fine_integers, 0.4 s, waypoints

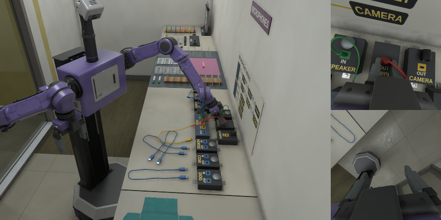R 346 -428 290, 0 0 -100, 0 -100 0, 94. L 683 347 62, 50 27 -82, 47 -88 0, 27. Base. Camera 1071 -911 951, -44 71 -54, 85 53 0
34620,-42842,29019,31409,14,26,9400,68296,34686,6228,-27807,-6910,-8665,2748,0,0,0

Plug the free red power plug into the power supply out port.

34602,-42840,29016,31413,12,30,9400,65131,32704,11504,-27826,-6285,-8637,2753,8,0,-2
